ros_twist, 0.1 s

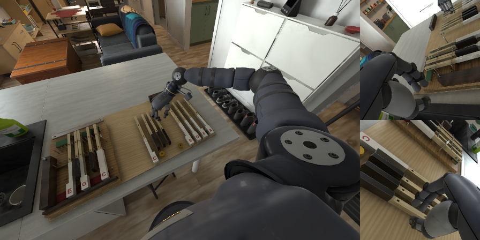R 515 -200 980, 0 5 -100, 9 100 5, 14, tips 15 32 124, 24 62 126, 6 61 125, -10 40 66, -21 40 59. L 520 441 1132, 11 -28 -96, -35 89 -30, 14, tips 15 -32 124, 23 -61 125, 6 -61 125, -10 -40 66, -21 -39 59. Base. Camera 113 -41 1499, 51 -34 -79, -55 -83 0

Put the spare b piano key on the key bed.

right_twist: {linear: {x: -0.028, y: -0.183, z: -0.054}, angular: {x: -0.01, y: 0.02, z: 0.04}}
right_gripper: {position: 0.014}
right_thumb: {thumb_x: 0.000, thumb_y: 0.000, thumb_z: 0.000}
right_index: {index_x: 0.000, index_y: 0.000, index_z: 0.000}
right_middle: {middle_x: 0.000, middle_y: 0.000, middle_z: 0.000}
right_ring: {ring_x: 0.000, ring_y: 0.000, ring_z: 0.000}
right_little: {little_x: 0.000, little_y: 0.000, little_z: 0.000}
left_twist: {linear: {x: 0.000, y: 0.000, z: 0.000}, angular: {x: 0.00, y: 0.00, z: 0.00}}
left_gripper: {position: 0.014}
left_thumb: {thumb_x: 0.000, thumb_y: 0.000, thumb_z: 0.000}
left_index: {index_x: 0.000, index_y: 0.000, index_z: 0.000}
left_middle: {middle_x: 0.000, middle_y: 0.000, middle_z: 0.000}
left_ring: {ring_x: 0.000, ring_y: 0.000, ring_z: 0.000}
left_little: {little_x: 0.000, little_y: 0.000, little_z: 0.000}
cmd_vel: {linear: {x: 0.000, y: 0.000}, angular: {z: 0.00}}
